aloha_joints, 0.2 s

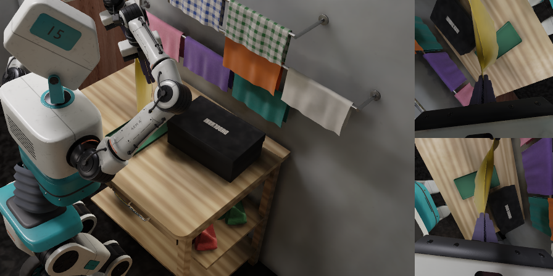R joints 136 19 -86 91 122 -106 9, 376 -59 360, 21 -5 -98, 90 -37 22, 2. L joints 130 35 -85 95 110 -101 -48, 451 135 359, 34 -7 -94, -87 37 -34, 3. Torso joints 279. Base. Camera -470 -1209 1480, 50 51 -70, 75 -65 7
[2.261, 0.606, -1.476, 1.655, 1.919, -1.769, -0.841, 0.02, 2.365, 0.333, -1.498, 1.591, 2.126, -1.854, 0.154, 0.01, 0.279, 0.000, 0.000, 0.000]

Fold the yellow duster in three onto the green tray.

[2.224, 0.584, -1.463, 1.616, 1.898, -1.756, -0.981, 0.04, 2.361, 0.326, -1.508, 1.573, 2.181, -1.857, 0.273, 0.00, 0.279, 0.000, 0.000, 0.000]
